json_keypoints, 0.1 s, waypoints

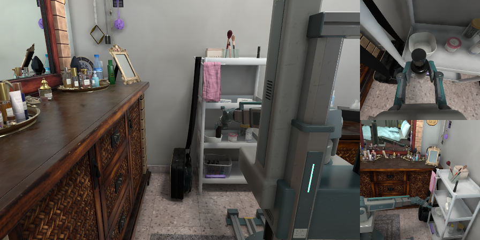R 793 190 185, 78 14 -61, 18 -98 0, 38. Base. Camera -697 461 675, 96 0 -28, 0 -100 1
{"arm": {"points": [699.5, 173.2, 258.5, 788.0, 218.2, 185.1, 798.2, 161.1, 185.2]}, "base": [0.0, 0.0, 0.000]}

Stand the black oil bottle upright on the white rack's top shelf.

{"arm": {"points": [652.6, 141.1, 349.0, 741.1, 181.7, 274.8, 749.6, 134.0, 274.7]}, "base": [0.4, 0.0, 0.000]}
